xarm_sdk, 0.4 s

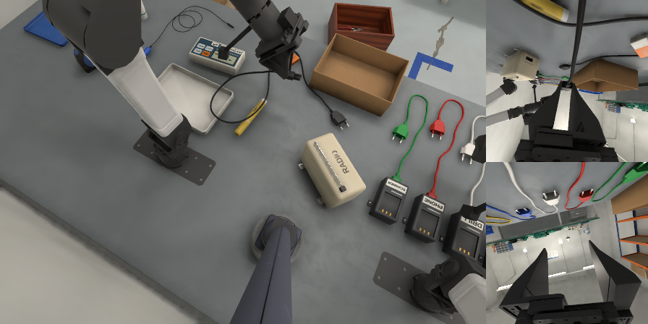R 356 -299 109, 92 12 -38, -11 99 4, 75. L 326 153 107, 8 -71 -69, 99 13 -1, 19. Camera -102 19 590, 35 20 -91, 49 -87 0
right.set_servo_cartesian([355.9, -298.8, 109.1, 173.5, 67.5, -179.6])
right.set_gripper_position(850)
left.set_servo_cartesian([325.6, 153.4, 106.8, -178.8, 46.0, 98.1])
left.set_gripper_position(213)

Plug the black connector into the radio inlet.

left.set_servo_cartesian([298.0, 126.4, 99.8, -180.0, 43.3, 73.5])
left.set_gripper_position(100)
